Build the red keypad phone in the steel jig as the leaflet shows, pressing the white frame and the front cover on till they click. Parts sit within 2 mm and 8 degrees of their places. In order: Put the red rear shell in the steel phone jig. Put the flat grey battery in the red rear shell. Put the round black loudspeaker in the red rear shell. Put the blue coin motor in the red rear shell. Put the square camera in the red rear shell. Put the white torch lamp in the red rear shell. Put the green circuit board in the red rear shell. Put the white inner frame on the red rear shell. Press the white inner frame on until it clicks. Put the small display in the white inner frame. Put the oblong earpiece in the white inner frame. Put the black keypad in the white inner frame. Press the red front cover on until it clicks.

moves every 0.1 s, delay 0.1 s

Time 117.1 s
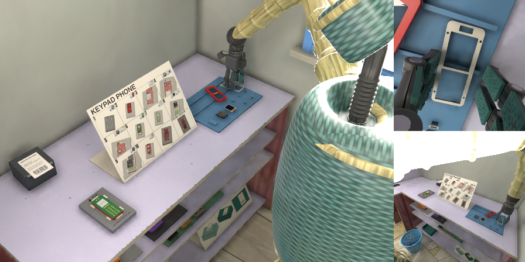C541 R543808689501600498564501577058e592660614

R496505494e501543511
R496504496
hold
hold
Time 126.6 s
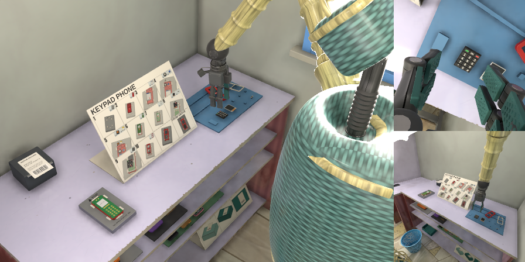C541 R526793635509600496544500590058e577633600

B500500474
R500496492 B500500464
B500500467
B500500481
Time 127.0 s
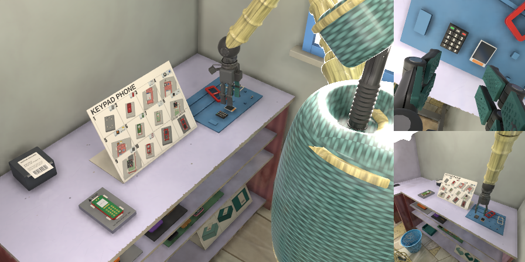C541 R543792638508600496551500586058e590631599

R496500498
R495500498
hold
hold
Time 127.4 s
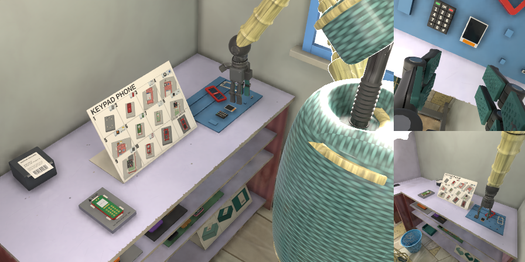C541 R546792640508600495553500585058e591630599

hold
hold
hold
hold
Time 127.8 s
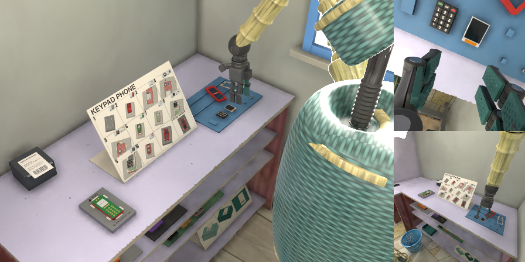C541 R546791639508600496553499585058e591630599

hold
R501501499 B500500497
B500500485
B500500470
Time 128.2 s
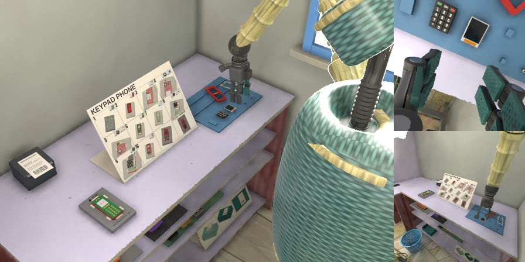C541 R548792640508600495553499584058e594630599

R502499498 B500500463
B500500470
B500500485
R494500498
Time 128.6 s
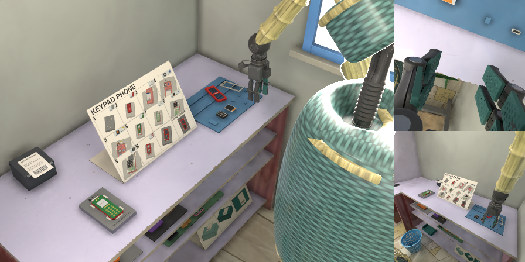C541 R568792643507600495561500579058e608629598

hold
R496497495
hold
hold
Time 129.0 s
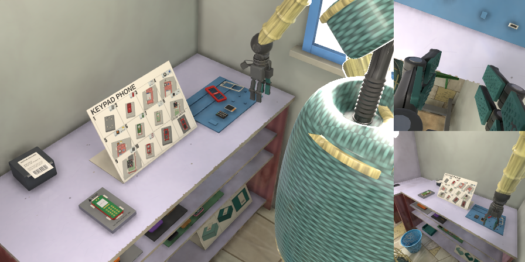C541 R568792643508600495561499579058e606628597

hold
hold
hold
hold
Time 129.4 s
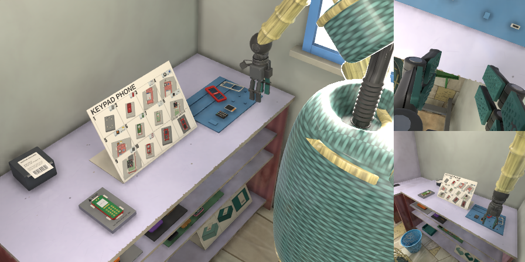C541 R567791642508600495561499579058e607629598

R500502504
R495502507
R489502513
R485503519500500499500
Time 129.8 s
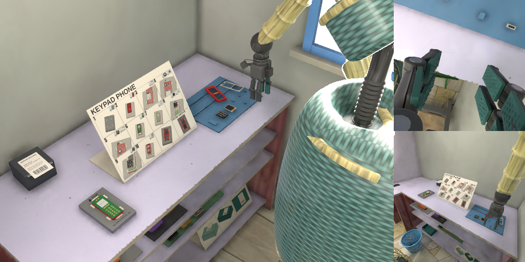C541 R567792646508600494561500579058e607631599

R483505525
R481506529
R482506531499500500500
R482507532e505546521
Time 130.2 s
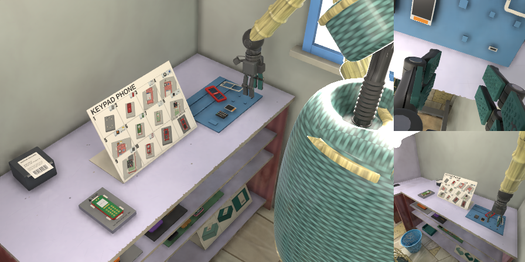C541 R559794658509599494561499579058e603641604

R482508532500500500500e501546519
R482507532500500500500
R481506531
R481506529500500500500
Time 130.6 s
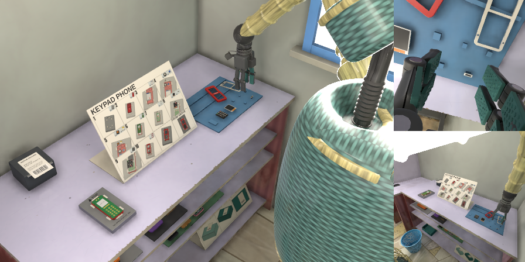C541 R552798672510599492561501579058e598653608

R483507524
R486508520
R490507514501500500500
R492506509
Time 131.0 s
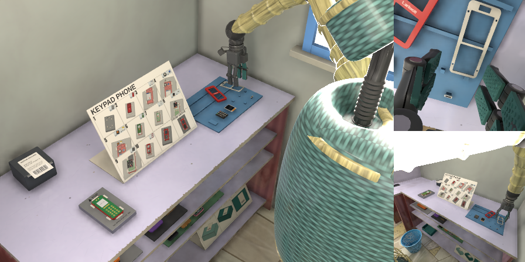C541 R546801684510599491561501579058e591662610

R494507506
R495507506500500500500
R495508506
R495508505
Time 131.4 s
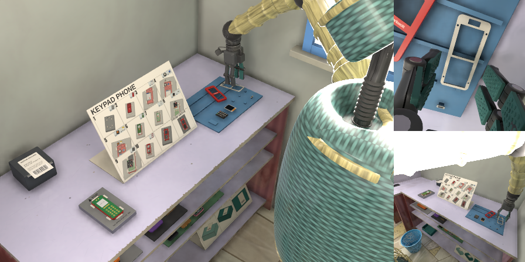C541 R543804687510599491561501579058e588668611

R496507504
R496506503
hold
R498501498
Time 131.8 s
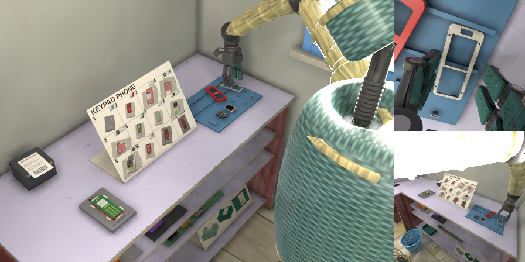C541 R542807690510599491561501579058e586671611

hold
hold
hold
hold
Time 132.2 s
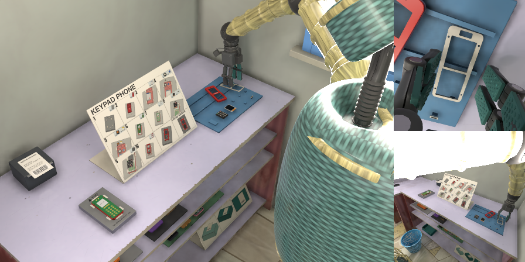C541 R542807690510599491561501579058e586671611

R498501497
hold
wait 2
R498501497
R497501496
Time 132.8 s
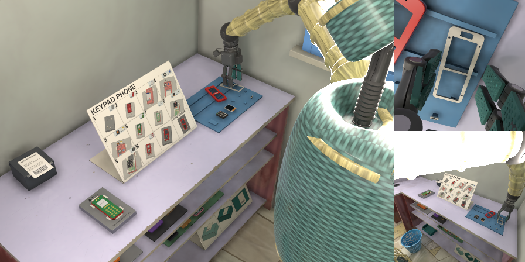C541 R542807690510599491561501579058e586672611

R497503495
R498504496
R499505497
R500505498
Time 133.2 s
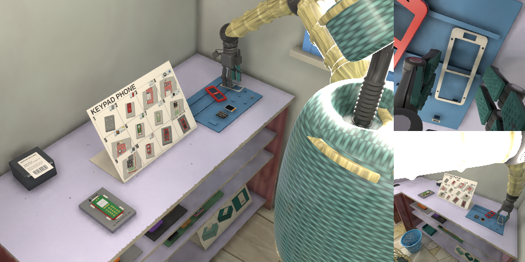C541 R541808689510599491561501579058e585672611

R500506498
R499506497
R499505497
R499504497
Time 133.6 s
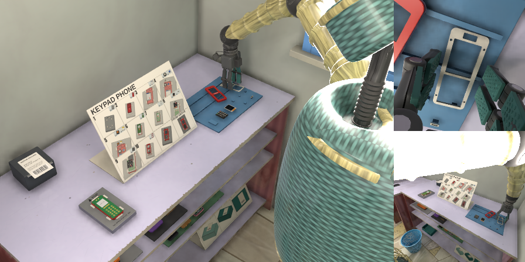C541 R542811689510599491561501579058e585674612

R499503498
R499502498
hold
R499500497500500500486
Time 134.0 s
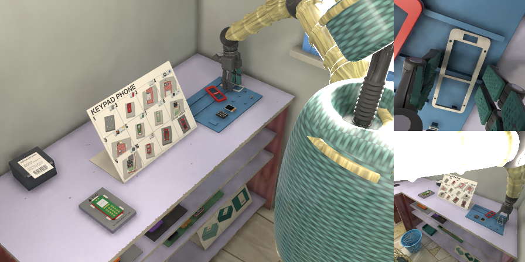C541 R542812689510599491561501579058e585675612

hold
hold
hold
hold
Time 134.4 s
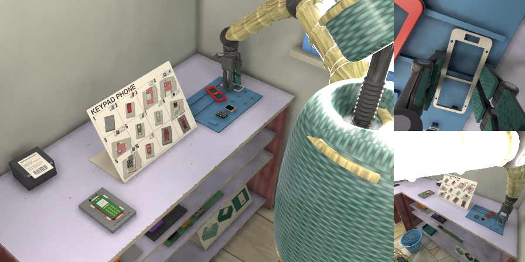C541 R542812689510599491561501579046e585675612

hold
R499494498
R499487497500500499490
R497480491e513505503
R494478483500500500500e514496501
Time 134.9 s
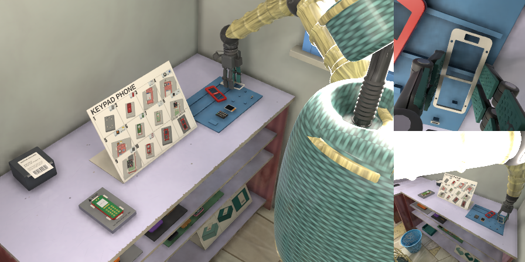C541 R541807688511599491562500579046e586670611

R493483475e511494500
R490490468500500500500
R488497462500500500500
R486499457
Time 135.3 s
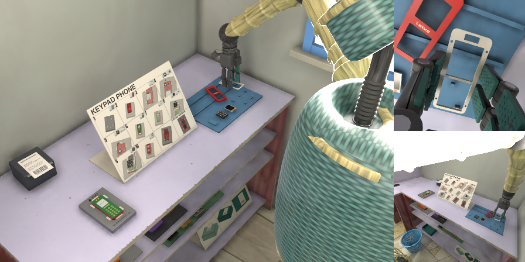C541 R538802675510599492562500579046e587659608

R486500450500500501500
R485500446
R484501445e500494498
R483501445500500501500
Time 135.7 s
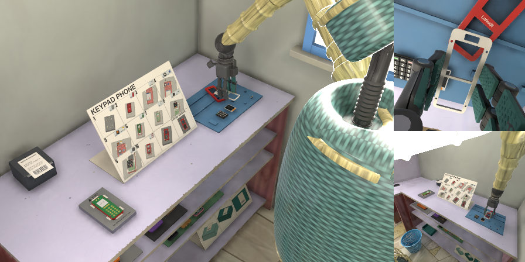C541 R532802653509599493562500579046e582648604

R482501446
R482501446
R480500446
R478500447500500501500e490497495
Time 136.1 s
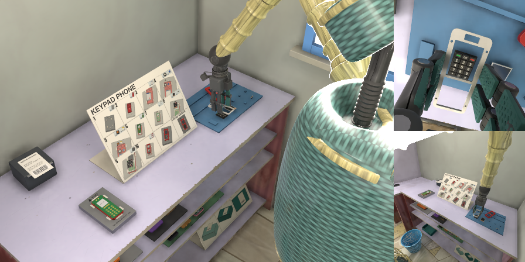C541 R525802630508599493562500578046e571640596

R476500448e489499495
R475500449500501501500
R472500451
R470500453500500501500
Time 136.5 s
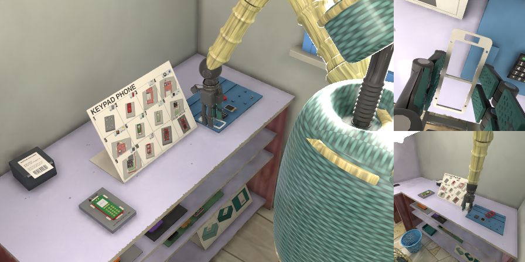C541 R514802608507600494563500578046e557635587

R468500454
R466500454500500501500
R465500455500500502500e484504491
R465501456
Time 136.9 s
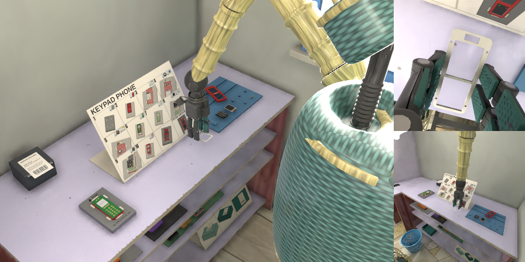C541 R499802589505600495563501578046e541633576

R464500458
R462500459500501501500
R463500459
R463500458500500501500
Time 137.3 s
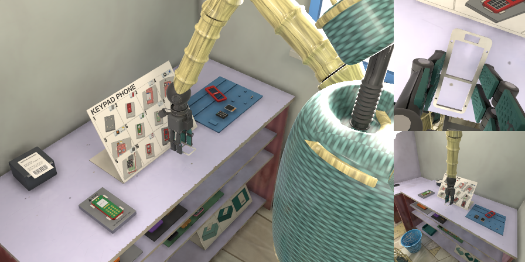C541 R483802571504600495563501577046e527633563

R463500457500500502500
R463500458e483505483
R464500458e484505483
R465500458501500501500e484506482
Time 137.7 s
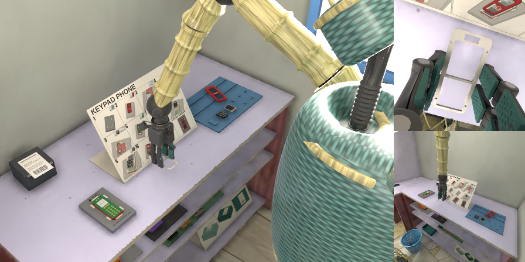C541 R467802553503600496563501577046e516635550

R465499458501500502500e484506480
R467498458
R468497459500501502500
R469497459
